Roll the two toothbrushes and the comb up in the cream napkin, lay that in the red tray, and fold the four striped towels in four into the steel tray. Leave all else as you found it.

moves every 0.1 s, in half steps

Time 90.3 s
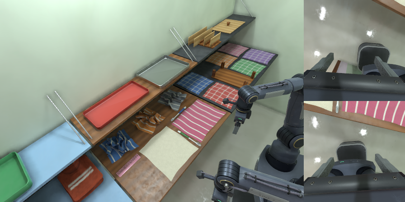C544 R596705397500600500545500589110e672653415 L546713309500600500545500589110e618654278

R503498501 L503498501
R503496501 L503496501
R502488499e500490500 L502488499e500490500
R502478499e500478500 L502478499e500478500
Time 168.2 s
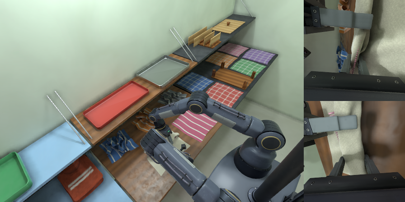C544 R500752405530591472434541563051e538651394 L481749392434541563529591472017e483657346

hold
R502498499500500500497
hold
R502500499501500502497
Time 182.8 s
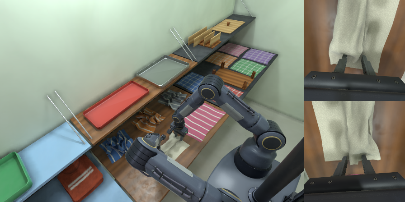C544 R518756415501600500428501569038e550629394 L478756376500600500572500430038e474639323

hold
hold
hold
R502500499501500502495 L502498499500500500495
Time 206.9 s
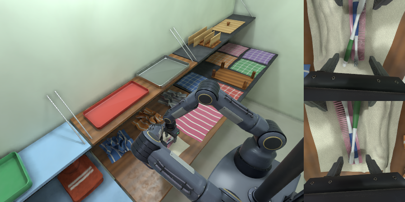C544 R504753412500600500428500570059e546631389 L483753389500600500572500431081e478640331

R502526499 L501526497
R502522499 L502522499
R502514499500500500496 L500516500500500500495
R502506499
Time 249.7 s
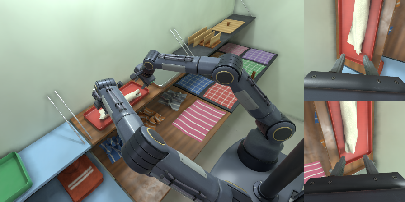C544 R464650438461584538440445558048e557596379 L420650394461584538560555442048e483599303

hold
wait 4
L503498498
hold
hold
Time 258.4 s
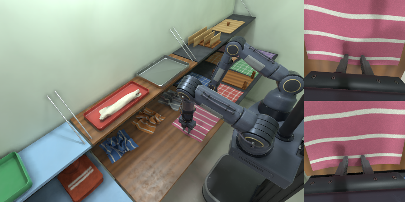C544 R587757485500600500428500569033e603623472 L533758429500600500572500431032e526628395

R502504499500500500509
R502504499500500500492 L502502499500500500493
hold
hold
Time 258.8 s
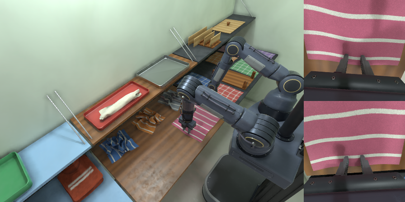C544 R587758485500600500428500569032e603623472 L533758429500600500572500431028e526629395

hold
L502502499500500500493
R502502499500500500493
L502502499500500500493
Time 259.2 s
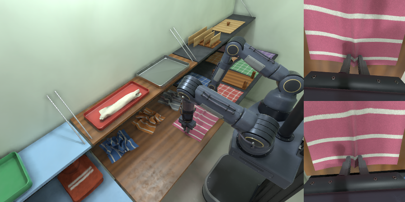C544 R587758485500600500428500569019e603623472 L533758429500600500572500431012e527629396

R502504499500500500493
L501502497500500500496
R502502499498500501495
L502502496500500500497
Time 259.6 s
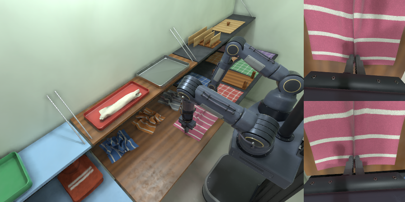C544 R587758485500600500428500569005e603623472 L533758429500600500572500431003e527629395

R502504499500500500497
hold
hold
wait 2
R503492498 L502490496
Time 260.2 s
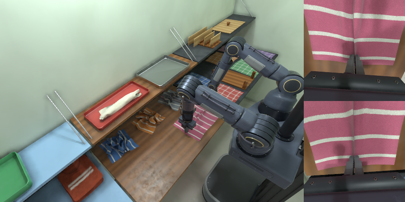C544 R587758485500600500428500569002e603623472 L533758429500600500572500431002e527628396

R503480498 L502480496
R504470500 L503470498
R504464500 L504464495e499478479
R507458496 L507456493e501472476
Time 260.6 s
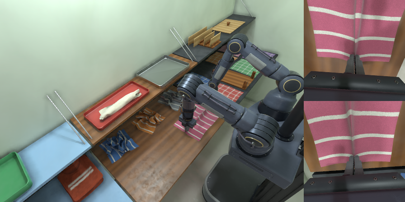C544 R587752484500600500428500569002e605618471 L534752429500600500572500431002e527624393

R509454492 L510454489
R513448490e518456479 L515448486
R516444488e521452477 L517446482
R521444485e526450477 L519444481
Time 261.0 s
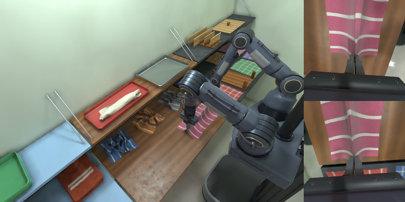C544 R589742483500600500428500569002e609609467 L536742426500600500572500431002e529615387

R523448483500500500500e527454479 L521448480
R520452483 L521450480
R520454483 L521454480
R522458482 L521458480
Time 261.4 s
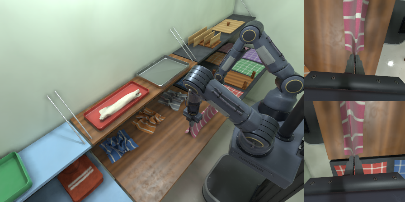C544 R593732479500600500428500569002e615600462 L540732423500600501572500431002e532607381

R522460482 L522460479
R522462479 L522460479
R522464479 L521464480
R518476487 L515478486
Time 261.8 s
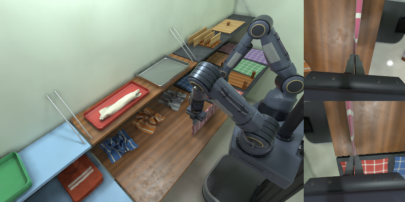C544 R597724475500600500428500569002e621592458 L544724419500600500572500431002e536600375

hold
hold
hold
hold
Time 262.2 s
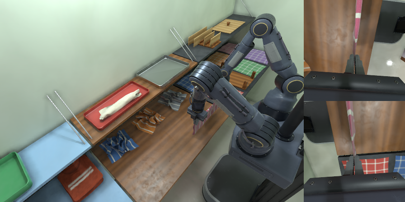C544 R598723474500600500428500569002e622592457 L545723418500600500572500431002e536599375

hold
hold
hold
hold
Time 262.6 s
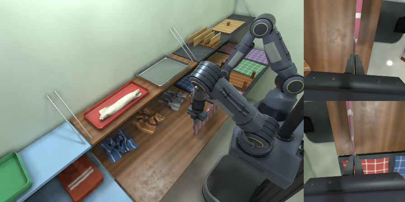C544 R598723474500600500428500569002e622591457 L545723418500600500572500431002e536599375

hold
hold
hold
hold
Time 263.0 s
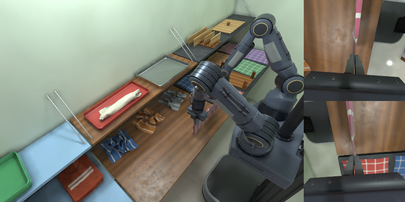C544 R598723474500600500428500569002e622592457 L545723418500600500572500431002e536599375

hold
hold
hold
hold
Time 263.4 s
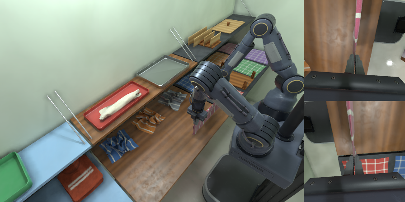C544 R598723474500600500428500569002e622592457 L545723418500600500572500431002e536599375

hold
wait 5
R498510504499500498500 L497510502497500499500
R493522507 L493520507496500498500
R490528511498500497500 L489526509
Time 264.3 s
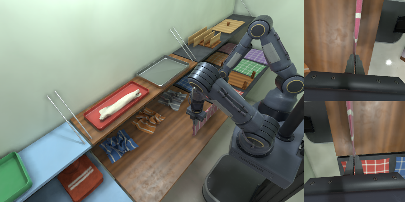C544 R597726475501600499428501569002e620593459 L544726419501600499572498431002e535601376

R489526512498500497500 L487526510498500497500
R489526512495500496500 L487526513495500496500
R487526513495500496500 L485526514495500496500
R483528518494500494500 L483528515495500496500
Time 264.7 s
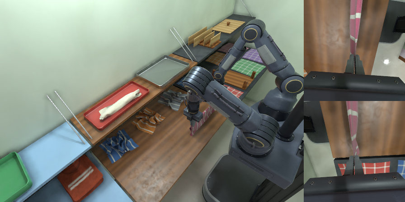C544 R594732478504600496428506569002e616599463 L541731422504600496572494431002e531607380

R481526519497500495500 L482526516495500496500
R479526520497500495500 L479526520494500494500
R481526522495500496500 L478526521496500493500
R481526522494500494500 L478526518497500495500
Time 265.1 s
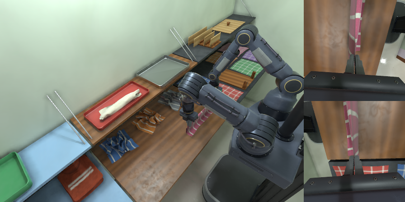C544 R590737483508599492428511569002e611606467 L536737426509599492572488431002e527615383

R479524520494500494500e475540513 L479524520495500496500
R479526520497500495500 L478526518495500496500
R479526520497500495500 L478526518495500496500
R479526520495500496500 L478526518495500496500
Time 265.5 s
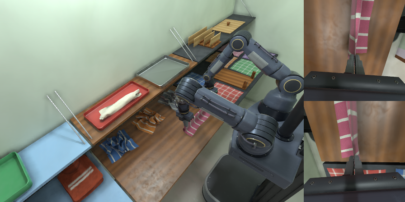C544 R585743487512599488429517568002e607614470 L531743430512599489571484432002e524624386

R479526520495500496500 L479526520495500496500
R482526521497500495500 L479526520495500496500
R481524519496500493500 L481524519495500496500
R481522519494500494500 L481522519494500494500
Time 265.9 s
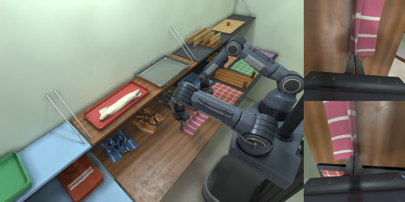C544 R581748491515598485429521568002e604623473 L528748434515598486571479432002e522632390

R483520518495500496500 L482518516495500496500
R486518516497500495500 L483518515497500495500
R487516513498500497500 L485516514498500497500
R487514513498500497500 L486514511496500498500
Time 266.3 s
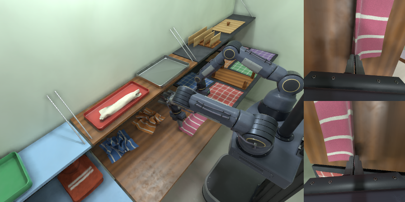C544 R577752494519597482430526567002e602631475 L523752438519597483570474433002e521640393

R487512513496500498500 L489512512496500498500
R489512512496500498500 L490512511496500498500
R490510511498500497500 L489510509498500497500
R492508510498500497500 L489508509498500497500
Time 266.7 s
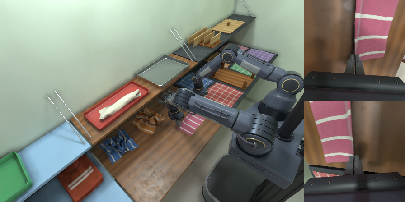C544 R574755497521596480431529566002e601637477 L521755440521596480569471434002e521645395

R494508509498500497500 L491508508496500498500
R496504505
R499500503499500498500
R502498499 L501498497500500500500
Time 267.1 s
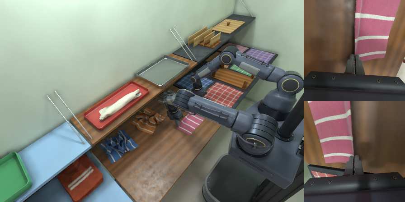C544 R573756498522595479431531566002e600640478 L520756442522595479569469434002e522648397

hold
R502498499500500500516 L499498498500500500516
R501496502 L500496500
R499494503501500502519 L498494501500500500519
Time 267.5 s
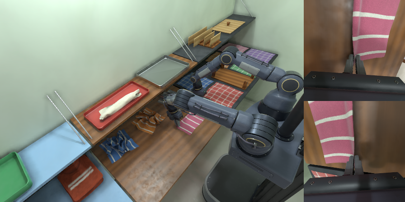C544 R573755498522595478431531566006e600640478 L520755442522595479569469434014e522648396

R491494508504500502500 L491494508502500503500
R484496512506500506511 L485494514506500506503
R482496516506500506500 L481494519507500507500
R483492515507500507500 L485492517507500507503
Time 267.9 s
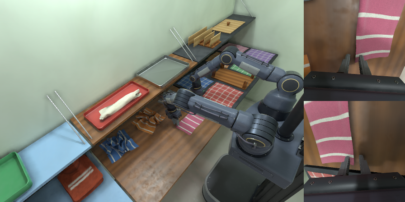C544 R570755501519597482430526567024e600640478 L516754445519597482570474433027e522647397

R491480501510500513500 L497480514510500513500
R500466486515500517506 L510466508515500517503
R507454470516500518500 L520454509518500517500e504436481
R509454461515502517500 L522454510517502515500e508442486
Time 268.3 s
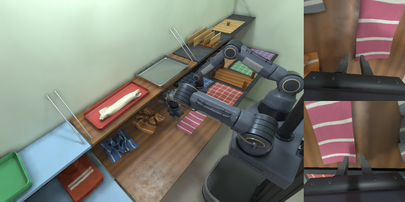C544 R570748498508599492428511569030e602629474 L518748447508599492572489431030e523638395

R511464458510512513500 L521464515513512509500e507462493
R515474455505524508500 L520476516508524502500e503486498
R520482452501532506500 L519484519505532497500
R524484447501534506503 L519482519505534497503
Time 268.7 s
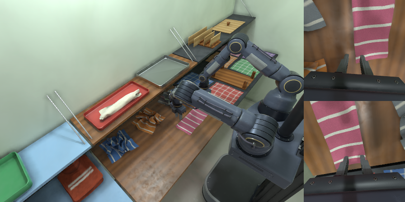C544 R572743490501600495438505579030e604617468 L522743450506600497561494421030e524633393

R528484443500532504500 L517484520505532497500
R528486440500532504500 L520486521505532497504
R527488441500532507500 L518488522505532497500
R524490445500532507505 L520488521506532499500
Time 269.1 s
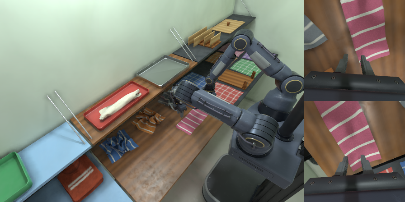C544 R578740477495600496461501592036e605610462 L525740455508600499539496408034e524633394

R521490447500532504500 L520492521506532499500
R514492451500532504500 L521494522505532497500
R506496461500532504500 L517496520505532497500
R499498468500532507500 L518496522505532497503
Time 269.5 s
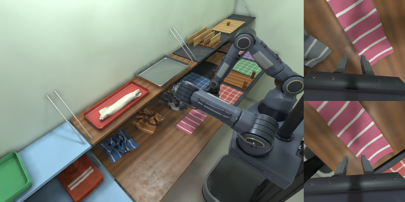C544 R580739468491600498483500599035e605606457 L529739459510600501517499401034e524635395

R493498474500532504500 L520496516503532498500
R489498479500532504500 L522498517501530497500
R486498481501530502500 L520498516499530498500
R485500483501530502503 L518500514499530498500
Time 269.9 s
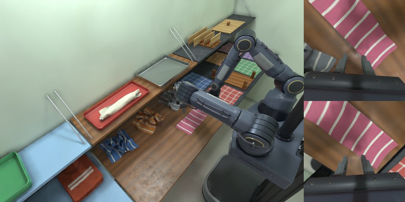C544 R577739463489599501506499600035e603606451 L533739463512599499494499400037e525637398

R483500485501530502500 L520500513501530497500
R485500483499528503500 L524500511501530497500
R484500482500530504500 L524500511499530498500
R483502485502530503500 L524500511499530498503
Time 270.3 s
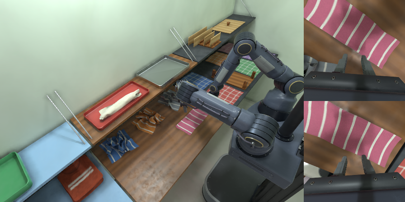C544 R573740460487599504527499596038e600606445 L537740466513599496473499404037e526640401

R483502485501530502500 L524502511499530498500
R482502486501530502500 L525502510499530498500
R482504486500530504500e482514452 L527504509499530498500
R482506486500530504500e482516452 L526506507501530497500
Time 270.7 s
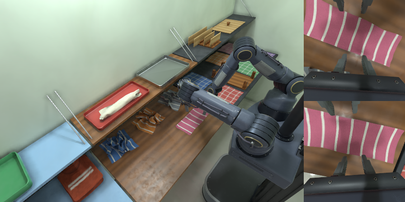C544 R569741457487599508547500588038e596608435 L542740468513599492453499412040e528642405

R481506488501530502500e482518452 L526506507501530497500
R478506490501530502500e483520454 L526506507499530498500
R478508490501530502500 L526508507499530498500
R479510492502528503500 L524510504499528498500
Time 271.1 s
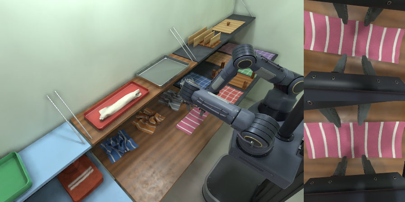C544 R564742455488599511565500576038e593612425 L547742469513599489435500424040e530645408

R487506494501518502500 L517506501499518498500
hold
hold
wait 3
R503500501
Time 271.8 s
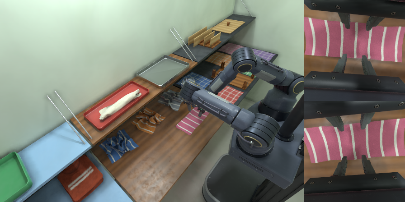C544 R563743455488598512569500572038e592614421 L548743469513598488431500427040e531646409

hold
hold
hold
R504516500500498500500 L502516499500498500500e498518501
R506532501500494500500 L503532498500496500500e498532504
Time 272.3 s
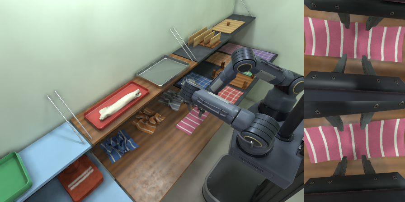C544 R563744455488598512569500573038e591615422 L548744469513598488431500427040e531647409

R507540503500494500500 L503542498500494500500
R505536504501494502500 L503536498503494501500
R506532501500494500500 L502532496501494502500
R504528500500494500500 L501528497500494500500
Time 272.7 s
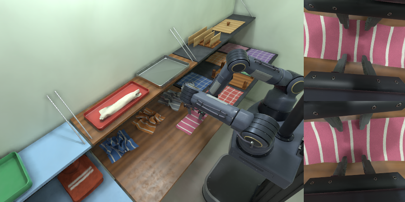C544 R564752456487598512565499576038e589620429 L549752469513598489435500424040e531652410

R502524499498496501500 L502524499
R502522499 L500522500
R503518501 L502518499
R502512499 L502512499
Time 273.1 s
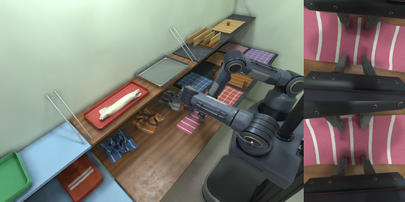C544 R564757456487599511564500577038e587624434 L549757469514598489436500423040e532656411

R502506499 L502506499
hold
R502506499500500500493 L500502500500498500493
hold
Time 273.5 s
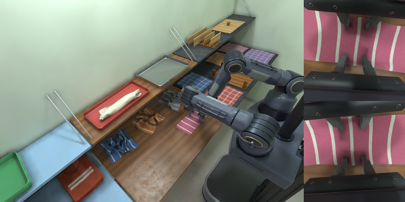C544 R564757456487598511564500577038e587624434 L549757469514598489436500423040e532656411

L502502499
hold
L502502499500500500493
R503506501500500500493
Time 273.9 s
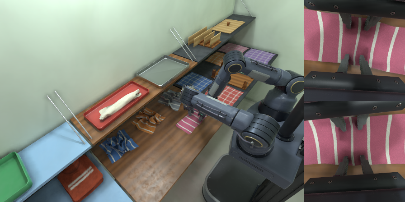C544 R564757456487598511564500577032e587624433 L548757469514598489437500423026e532656411

L502502499500500500493
R503506498500500500493
L503502501500502500493
R503506498500500500493
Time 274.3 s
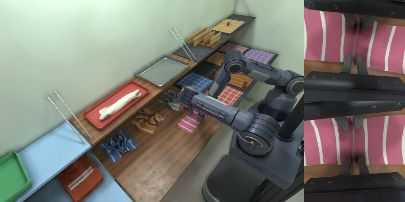C544 R564757456486598511564500577019e587624434 L548757469514598489436500423013e532656411

L503502501500500500495
R503506498500500500495
L502502499500500500497
R503506498500500500497
